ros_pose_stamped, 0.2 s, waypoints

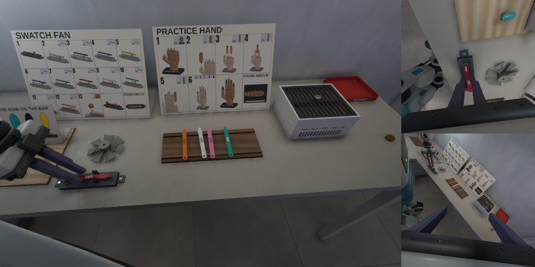R 300 -362 423, 54 55 -64, 83 -47 29, 128. L 302 423 42, 17 -42 -89, 93 37 0, 18. Base. Head 17 49. Camera 145 23 517, 63 19 -75, 29 -96 0
right_pose: {position: {x: 0.3000, y: -0.3621, z: 0.4225}, orientation: {x: -0.749, y: -0.507, z: -0.418, w: 0.087}}
right_gripper: {position: 0.1280}
left_pose: {position: {x: 0.3015, y: 0.4227, z: 0.0420}, orientation: {x: 0.548, y: 0.803, z: -0.132, w: 0.194}}
left_gripper: {position: 0.0184}
base: {forward: 0.0000, left: 0.0000, turn_left: 0.000}
head: {pan: 0.299, tilt: 0.849}

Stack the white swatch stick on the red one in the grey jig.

right_pose: {position: {x: 0.3007, y: -0.3622, z: 0.4228}, orientation: {x: -0.749, y: -0.507, z: -0.418, w: 0.087}}
left_pose: {position: {x: 0.3015, y: 0.4227, z: 0.0506}, orientation: {x: 0.543, y: 0.807, z: -0.130, w: 0.194}}
base: {forward: -0.0002, left: -0.0001, turn_left: 0.000}
